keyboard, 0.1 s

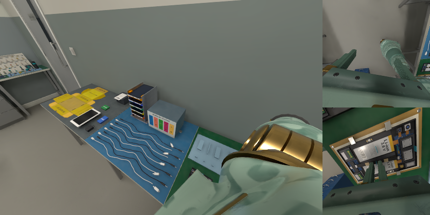R 368 714 71, 0 100 -2, 62 1 78, 12. L -489 369 -108, 0 100 0, 79 0 62, 110. Base. Camera 1656, 0 62 78, 100 0 0

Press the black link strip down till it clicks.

R> f3
